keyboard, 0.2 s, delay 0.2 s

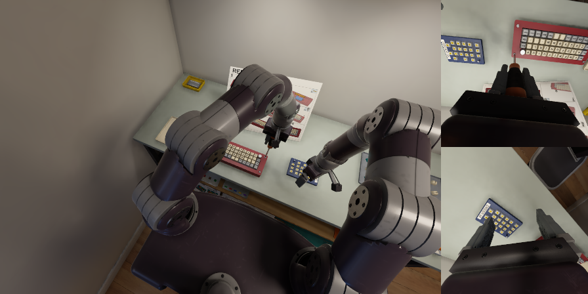R 361 777 295, -1 100 -1, -89 -1 -45, 88. L 215 721 433, 0 100 0, -88 0 48, 30. Base. Head 24 60. Camera 1751, 0 87 50, 100 0 0

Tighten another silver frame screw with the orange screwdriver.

L> e25 x30
